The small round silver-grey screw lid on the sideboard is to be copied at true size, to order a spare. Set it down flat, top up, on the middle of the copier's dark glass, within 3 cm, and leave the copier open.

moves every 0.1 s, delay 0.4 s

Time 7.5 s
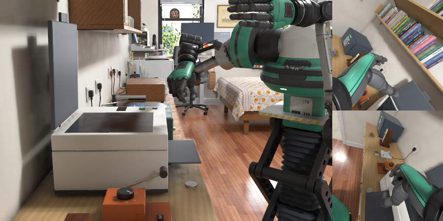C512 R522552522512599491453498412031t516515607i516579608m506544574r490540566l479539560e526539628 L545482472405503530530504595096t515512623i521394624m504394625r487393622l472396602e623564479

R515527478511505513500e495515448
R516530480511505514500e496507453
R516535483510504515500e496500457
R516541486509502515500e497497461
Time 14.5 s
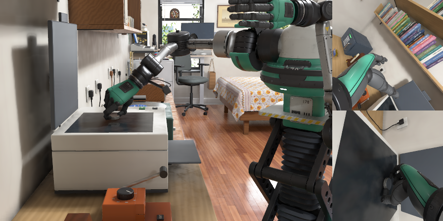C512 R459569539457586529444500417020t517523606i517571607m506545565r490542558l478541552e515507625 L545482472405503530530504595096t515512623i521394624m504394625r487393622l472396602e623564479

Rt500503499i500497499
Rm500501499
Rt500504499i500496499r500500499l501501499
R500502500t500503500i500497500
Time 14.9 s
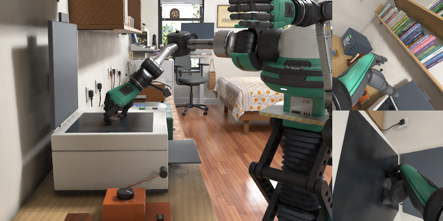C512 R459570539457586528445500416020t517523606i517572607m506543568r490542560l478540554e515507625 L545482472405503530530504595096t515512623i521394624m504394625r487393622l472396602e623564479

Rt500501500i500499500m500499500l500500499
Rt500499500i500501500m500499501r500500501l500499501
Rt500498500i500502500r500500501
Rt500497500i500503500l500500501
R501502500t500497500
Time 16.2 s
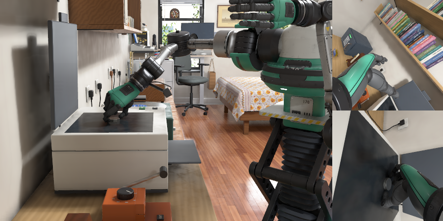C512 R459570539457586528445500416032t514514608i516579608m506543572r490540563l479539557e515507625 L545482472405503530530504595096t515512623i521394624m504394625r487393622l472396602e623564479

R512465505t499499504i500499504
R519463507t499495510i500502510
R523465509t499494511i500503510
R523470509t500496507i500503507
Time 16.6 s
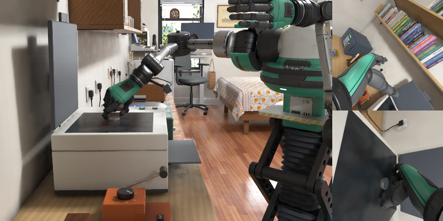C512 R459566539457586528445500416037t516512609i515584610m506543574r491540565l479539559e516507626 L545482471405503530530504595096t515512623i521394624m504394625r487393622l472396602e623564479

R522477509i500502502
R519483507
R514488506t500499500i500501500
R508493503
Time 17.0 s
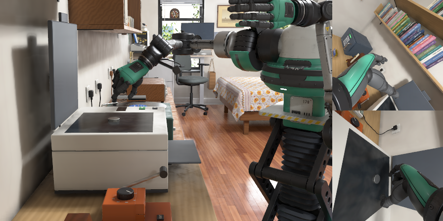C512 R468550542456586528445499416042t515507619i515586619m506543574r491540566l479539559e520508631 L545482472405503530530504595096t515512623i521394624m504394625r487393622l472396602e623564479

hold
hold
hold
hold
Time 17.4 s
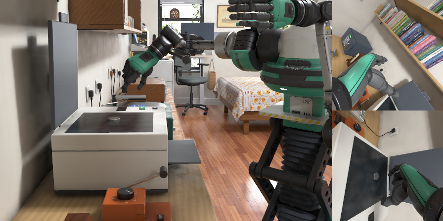C512 R475544545456585528445500416044t515507620i515587621m506543574r491540566l479539559e523509635 L545482472405503530530504595096t515512623i521394624m504394625r487393622l472396602e623564479

hold
hold
hold
hold
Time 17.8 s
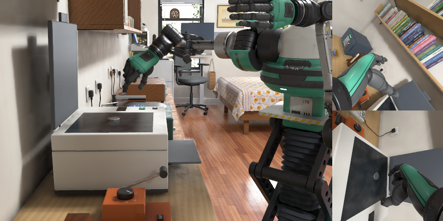C512 R475544545457586529445500416044t515506620i515588621m506543574r491540566l479539559e523509635 L545482471405503530530504595096t515512623i521394624m504394625r487393622l472396602e623564479

hold
hold
hold
hold
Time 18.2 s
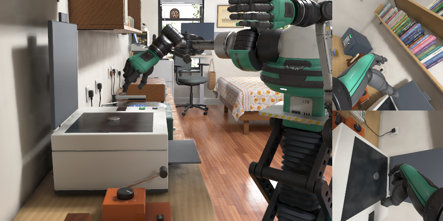C512 R475544545457586529445500417044t515506620i515588621m506543574r491540566l479539559e523509635 L545482472405503530530504595096t515512623i521394624m504394625r487393622l472396602e623564479

hold
hold
hold
hold
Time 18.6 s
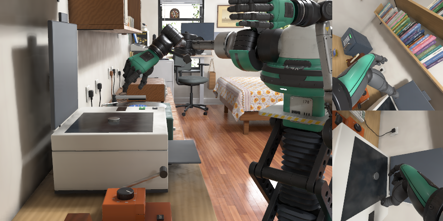C512 R475544545457586529445500417044t515506620i515588621m506543574r491540566l479539559e523509635 L545482472405503530530504595096t515512623i521394624m504394625r487393622l472396602e623564479

done
